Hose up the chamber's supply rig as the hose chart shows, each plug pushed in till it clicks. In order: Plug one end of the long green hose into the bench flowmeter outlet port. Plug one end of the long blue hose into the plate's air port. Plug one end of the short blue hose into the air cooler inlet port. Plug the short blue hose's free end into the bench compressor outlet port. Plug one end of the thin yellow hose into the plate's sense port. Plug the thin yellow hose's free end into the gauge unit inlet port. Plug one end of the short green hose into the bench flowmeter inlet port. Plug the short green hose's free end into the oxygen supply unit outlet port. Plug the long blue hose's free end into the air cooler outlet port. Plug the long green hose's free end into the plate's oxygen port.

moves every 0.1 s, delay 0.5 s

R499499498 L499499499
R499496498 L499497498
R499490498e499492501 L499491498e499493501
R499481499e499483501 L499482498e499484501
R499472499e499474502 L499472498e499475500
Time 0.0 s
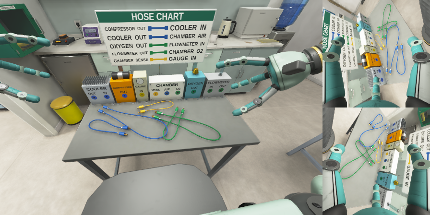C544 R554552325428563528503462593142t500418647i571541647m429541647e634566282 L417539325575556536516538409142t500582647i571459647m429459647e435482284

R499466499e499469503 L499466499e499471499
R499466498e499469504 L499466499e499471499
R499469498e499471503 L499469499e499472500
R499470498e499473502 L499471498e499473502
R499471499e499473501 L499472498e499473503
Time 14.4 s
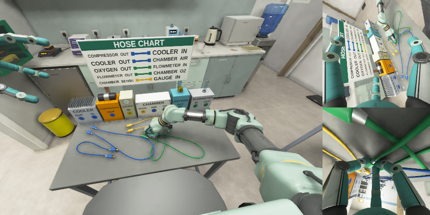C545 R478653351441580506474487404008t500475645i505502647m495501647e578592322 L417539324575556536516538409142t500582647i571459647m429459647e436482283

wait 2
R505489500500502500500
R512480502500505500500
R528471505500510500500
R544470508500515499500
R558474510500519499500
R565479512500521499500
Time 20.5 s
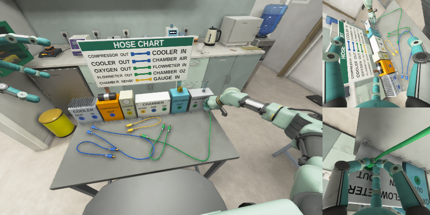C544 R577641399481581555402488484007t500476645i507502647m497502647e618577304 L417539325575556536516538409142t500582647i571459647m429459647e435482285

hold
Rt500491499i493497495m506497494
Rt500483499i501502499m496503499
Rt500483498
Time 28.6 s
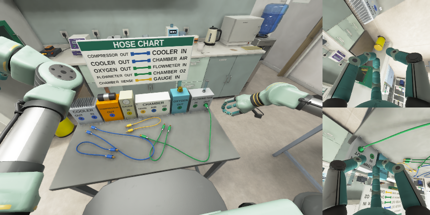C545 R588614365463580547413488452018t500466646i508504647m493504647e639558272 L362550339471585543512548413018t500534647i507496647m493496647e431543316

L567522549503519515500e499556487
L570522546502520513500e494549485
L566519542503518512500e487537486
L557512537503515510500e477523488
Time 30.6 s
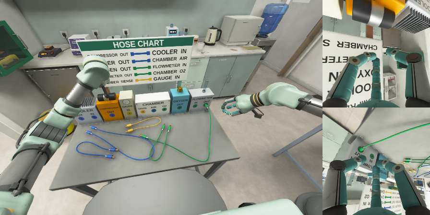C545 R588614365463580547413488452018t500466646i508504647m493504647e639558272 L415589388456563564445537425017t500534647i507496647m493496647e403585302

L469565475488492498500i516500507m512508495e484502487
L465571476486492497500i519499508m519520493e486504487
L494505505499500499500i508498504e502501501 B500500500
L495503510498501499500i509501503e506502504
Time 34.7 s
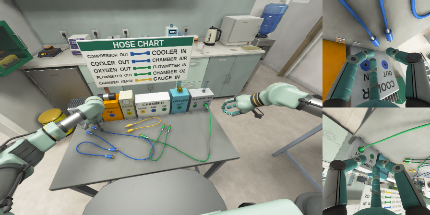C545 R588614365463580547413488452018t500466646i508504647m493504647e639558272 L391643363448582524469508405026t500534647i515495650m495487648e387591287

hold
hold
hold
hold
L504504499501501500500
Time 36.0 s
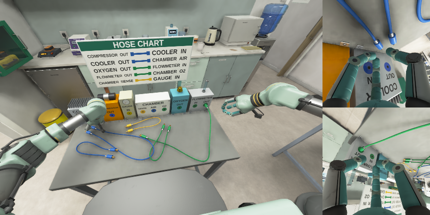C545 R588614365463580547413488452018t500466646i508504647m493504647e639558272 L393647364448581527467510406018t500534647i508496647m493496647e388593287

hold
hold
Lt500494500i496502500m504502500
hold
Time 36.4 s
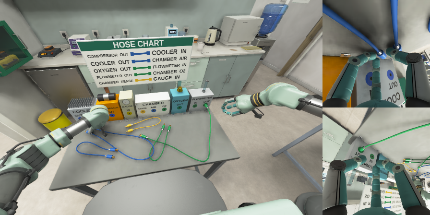C545 R588614365463580547413488452018t500466646i508504647m493504647e639558272 L393654364448580529466512407018t500534647i508496647m493496647e389597285

Lt500494500i496502499
Lt500494500
Lt500494500
Lt500494498i490505495m509505495
Lt500483492i476514482m524513482
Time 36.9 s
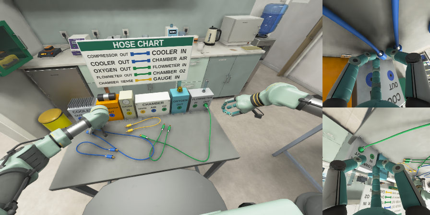C545 R588614365463580547413488452018t500466646i508504647m493504647e639558272 L393654364448580530466512407015t500531647i507496648m494496647e389597285

Lt500473485i465520467m534520467
Lt500470482i462521461m537520461
Lt500471483m538520461
Lt500472484
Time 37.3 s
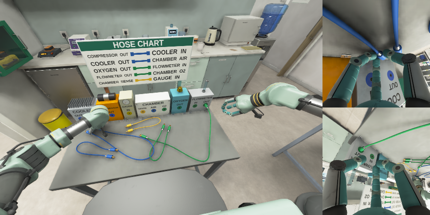C545 R588614365463580547413488452018t500466646i508504647m493504647e639558272 L393654364448580530466512407010t500525647i507496648m494497648e389597285

hold
hold
hold
hold
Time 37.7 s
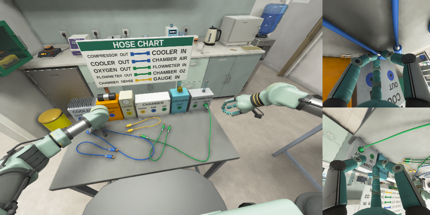C545 R588614365463580547413488452018t500466646i508504647m493504647e639558272 L393654364448580530466512407005t500522645i505498647m495498647e389597285

hold
L505488497500502500500
L514478495500505500500
L531470492500511500500
L548470488499516499500
L562475486499519499500
L570480486499521499500e512501510
L573486488500522499500e518503514
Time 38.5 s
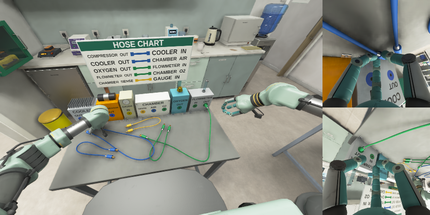C545 R588614365463580547413488452018t500466646i508504647m493504647e639558272 L394653363448580530465512407005t500521645i505497647m495498647e389597285

L574489490500522499500
L574493492500522499500
L575494494499522499500
L575496496499522500500
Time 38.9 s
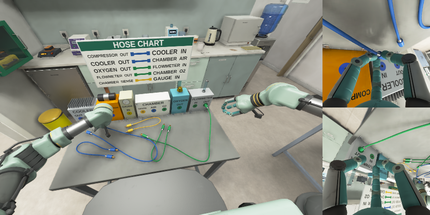C545 R588614365463580547413488452018t500466646i508504647m493504647e639558272 L409644361455581538450512414005t500521645i505497647m495498647e389596285

L575497498499522500500
L575498501500522499500
L574499505500522499500
L574501509500522499500
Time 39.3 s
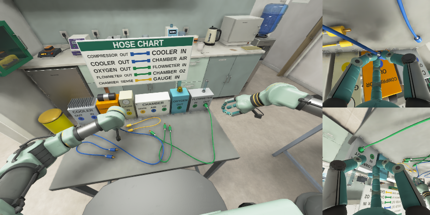C545 R588614365463580547413487452018t500466646i508504647m493504647e639558272 L430641358464581546433512427005t500521645i505497647m495498647e394597289

L573502513499522499500
L570504520499522499500
L565506525499522499500
L550507530500519500500
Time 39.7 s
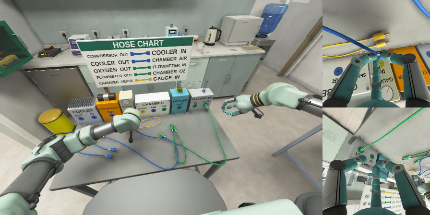C545 R588614365463580547413488452018t500466646i508504647m493504647e639558272 L457641358478582553416512447005t500521645i505497647m495498647e406599295

L533507530501515500500
L516504522
hold
hold
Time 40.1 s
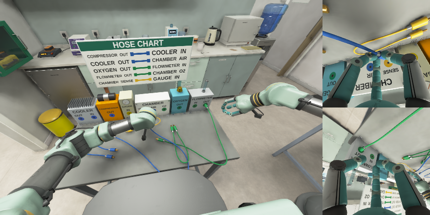C545 R588614365463580547413488452018t500466646i508504647m493504647e638558272 L481642363492582556406512469005t500521645i504497647m495498647e420600302

hold
L499498499500500499500
hold
hold
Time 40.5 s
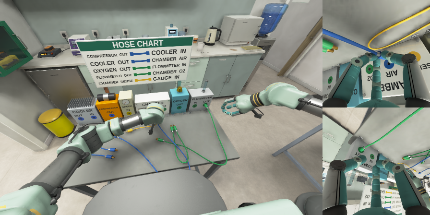C545 R587614365463580547413487452018t500466646i508504647m493504647e638558272 L492644372500582557402512484005t500521645i505497647m495498647e429598305

L499499499500500500500
L497497499501503500500
L494493500502507500500
L492490503504512500500
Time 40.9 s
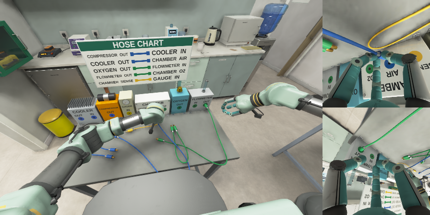C545 R588614365463580547413488452018t500466646i508504647m493504647e638558272 L493644373501582557402512484005t500521645i505497647m495498647e430597305

L490489509505515500500
L491492513504513500500
L493495514503509500500
L496497513
L498498512
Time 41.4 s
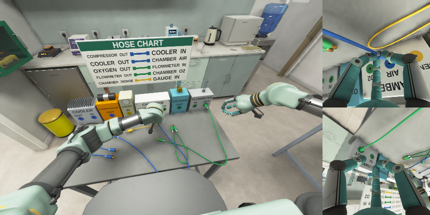C545 R588614365463580547413487452018t500466646i508504647m493504647e638558272 L492644373503582557402512487005t500521645i505497647m495498647e428597305

L498498512
L497498513
L496498515
L496498516
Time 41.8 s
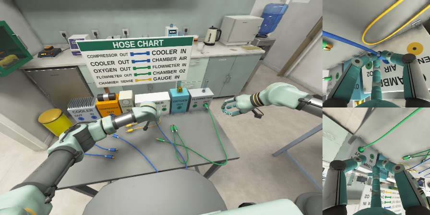C545 R588614365463580547413488452018t500466646i508504647m493504647e639558272 L490642377511579560401513501005t500521645i505497647m495498647e423595305

L496498516t500474486m537521462
hold
hold
hold
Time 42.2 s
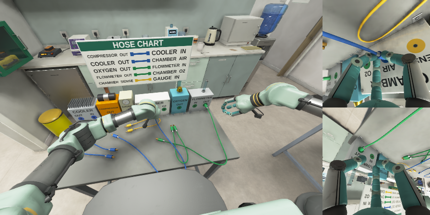C544 R588614365463580547413488452018t500466646i508504647m493504647e638558273 L490642380512579560401513503005t500521644i505497647m495498647e424594306

hold
hold
L498499507
L499499503
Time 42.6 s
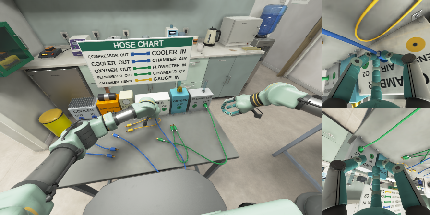C544 R588614366463580547413488452018t500466646i508504647m493504647e638558275 L489641384512580559401513502005t500521644i506497648m496498647e425593309

L500499499
L500499496e498499500
L501499495t500474485
hold
hold
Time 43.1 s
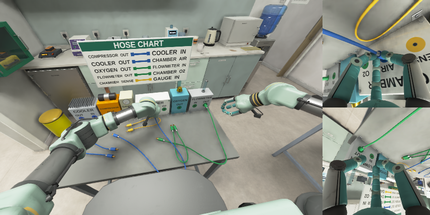C544 R588614366463580547413488452018t500466646i508504647m493504647e638558275 L489641383512580559401513502005t500521644i506497648m496498647e425593309

L500499497500500500500
hold
hold
Lt500508500i493503495m506503495
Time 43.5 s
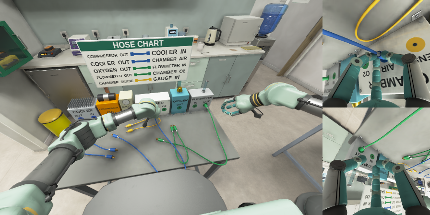C545 R588614365463580547413487452018t500466646i508504647m493504647e638558273 L489642381511579560401512502005t500521644i506497647m496498647e424593306

Lt500516499i502498499m497498499
L500499497t500515498
Lt500514499i501498500m499497500
Lt500502502
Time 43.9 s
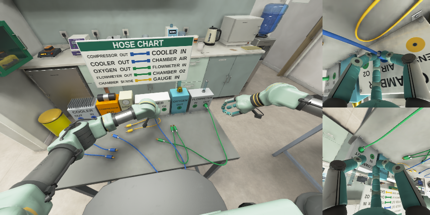C545 R588614364463580547413488452018t500466646i508504647m493504647e639558272 L489642381511579560401512503005t500521644i505498647m496498647e424593306

Lt500497503
Lt500495503
hold
hold
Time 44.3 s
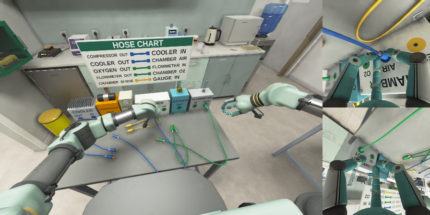C545 R588614364463580547413488452018t500466646i508504647m493504647e638558272 L490642381511579560401512503018t500536643i507496647m493497646e424593306

hold
hold
hold
hold
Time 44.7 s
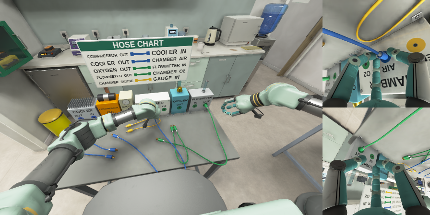C545 R588614365463580547413488452018t500466646i508504647m493504647e638558272 L490642381511579560401512502019t500535646i508496647m492496647e424593306

L499498498
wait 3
L498489494500501500500
L496479488500503500500
L491470479500509500500
L485467472500515500500
L479470467500521500500
L474475464500524500500
L471482463500525500500
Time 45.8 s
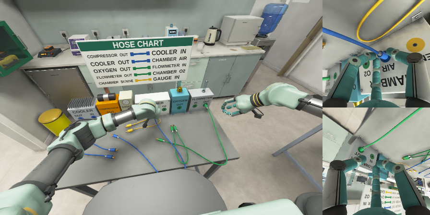C545 R588614364463580547413488452018t500466646i508504647m493504647e638558272 L489641380511579560401512503018t500534646i508496647m492496647e424593306

L469486463500525500500
L467489464499525500500
L466492465499525500500
L464495465499525500500
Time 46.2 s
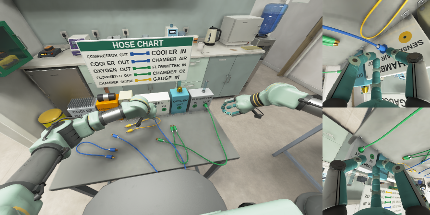C545 R588614364463580547413487452018t500466646i508504647m493504647e638558272 L485631372521579557402512519018t500534646i508496647m492496647e413589305

L464497465500525500500
L463499466500525500500
L463500467500525500500
L462502468499525500500
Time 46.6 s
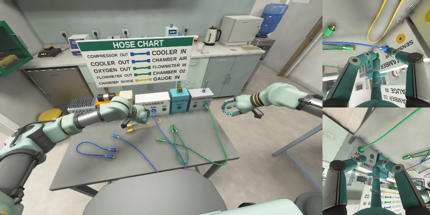C545 R588614365463580547413488452018t500466646i508504647m493504647e639558272 L476627360535580549411512544018t500534646i508496647m492496647e396585297

L462503468500525500500
L462504469500525500500
L462505469500526500500
L462507470500526500500
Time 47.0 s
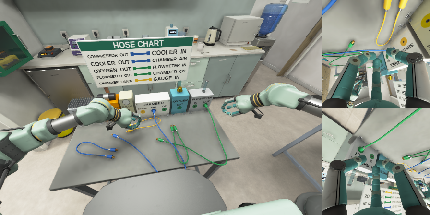C545 R588614365463580547413488452018t500466646i508504647m493504647e639558273 L465626349547580538426512567018t500534646i508496647m492496647e382581287

L462508470500526500500
L462510471500525500500
L463512472500525500500
L464516474500525500500
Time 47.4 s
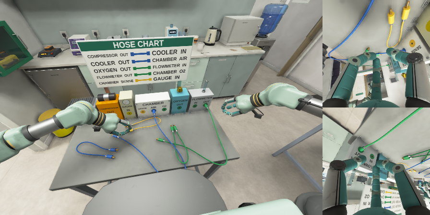C545 R588614365463580547413488452018t500466646i508504647m493504647e639558273 L454628339555580523447512584018t500534646i508496647m492496647e372579276

L467520477500525501500
L474521482500522501500
L482521488500517501500
L491514493500511500500
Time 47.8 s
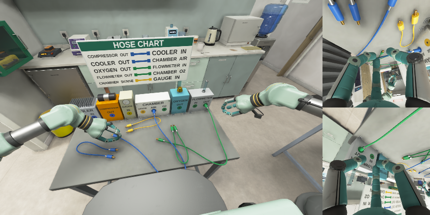C545 R588614365463580547413488452018t500466646i508504647m493504647e639558273 L442631330560580507472512595018t500534646i508496647m492496647e367578268

hold
L499502498
hold
hold
